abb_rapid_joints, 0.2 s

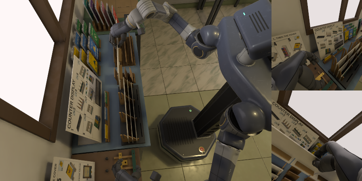R joints 56 99 -53 96 72 -90 37, 537 -258 1121, 16 0 -99, 99 -1 16, 0, tips 16 41 124, 24 54 125, 9 54 125, -9 40 59, -19 35 57. L joints 59 68 -43 73 94 -91 -4, 531 307 1002, -13 -55 -83, -93 35 -9, 57, tips 15 -11 124, 24 -82 125, 6 -83 125, -10 -40 66, -22 -39 60. Torso joints 484. Base. Camera 499 375 1750, -4 -49 -87, -99 10 -1
T_ROB_R: MoveAbsJ [55.9,98.5,-52.7,95.5,72.2,-90.1,36.8], vmax, fine, tool0;
T_ROB_R: g_MoveTo 0.0;
T_ROB_R: Set_thumb [16.1,41.1,124.2];
T_ROB_R: Set_index [23.8,54.3,125.2];
T_ROB_R: Set_middle [9.1,54.0,124.8];
T_ROB_R: Set_ring [-9.4,40.3,58.6];
T_ROB_R: Set_little [-18.9,35.4,57.4];
T_ROB_L: MoveAbsJ [58.9,68.5,-42.6,73.1,93.7,-91.5,-3.6], vmax, fine, tool0;
T_ROB_L: g_MoveTo 56.5;
T_ROB_L: Set_thumb [14.9,-10.9,124.0];
T_ROB_L: Set_index [23.6,-82.4,125.3];
T_ROB_L: Set_middle [6.0,-82.6,125.3];
T_ROB_L: Set_ring [-9.8,-40.2,66.1];
T_ROB_L: Set_little [-21.5,-39.2,59.9];
Set_torso [484.5];
Set_base [0.0,0.0,0.0];

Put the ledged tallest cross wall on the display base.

T_ROB_R: MoveAbsJ [48.2,100.7,-54.4,96.3,69.7,-92.8,44.7], vmax, fine, tool0;
T_ROB_R: g_MoveTo 0.5;
T_ROB_R: Set_thumb [18.9,69.9,110.3];
T_ROB_R: Set_index [21.0,40.4,119.4];
T_ROB_R: Set_middle [5.2,40.2,117.0];
T_ROB_R: Set_ring [-9.7,40.4,58.6];
T_ROB_R: Set_little [-17.9,35.5,57.6];
T_ROB_L: MoveAbsJ [58.9,68.5,-42.6,73.0,93.7,-91.5,-3.7], vmax, fine, tool0;
T_ROB_L: g_MoveTo 56.6;
T_ROB_L: Set_thumb [14.9,-11.0,124.0];
T_ROB_L: Set_middle [5.8,-82.8,125.4];
T_ROB_L: Set_little [-21.5,-39.2,59.7];
Set_base [-0.1,-0.1,0.0];
